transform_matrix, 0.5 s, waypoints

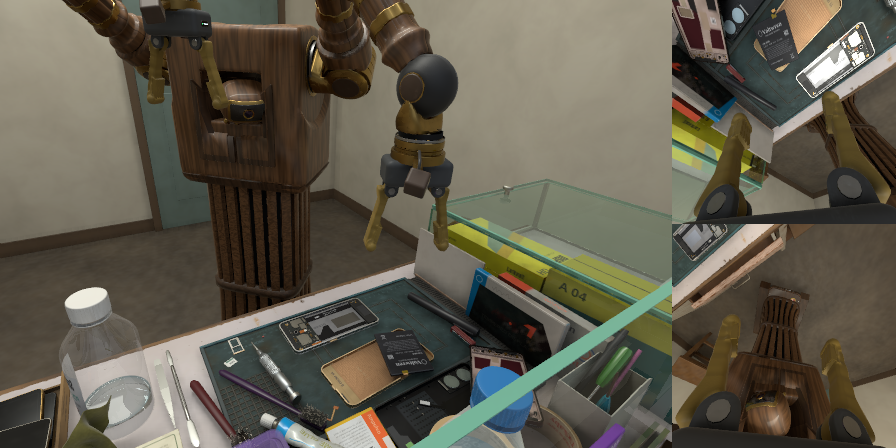R 362 45 324, 0 0 -100, 0 -100 0, 100. L 413 413 156, -1 0 -100, 31 -95 0, 89. Camera 896 417 397, -88 -20 -42, -24 97 4
right matrix: 1.000 0.001 0.000 0.362 0.001 -1.000 -0.002 0.045 0.000 0.002 -1.000 0.324; gripper: 0.100
left matrix: 0.951 0.309 -0.008 0.413 0.309 -0.951 0.001 0.413 -0.007 -0.004 -1.000 0.156; gripper: 0.089

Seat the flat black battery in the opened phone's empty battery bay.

left matrix: 0.907 0.421 -0.005 0.468 0.421 -0.907 0.002 0.433 -0.004 -0.004 -1.000 0.052
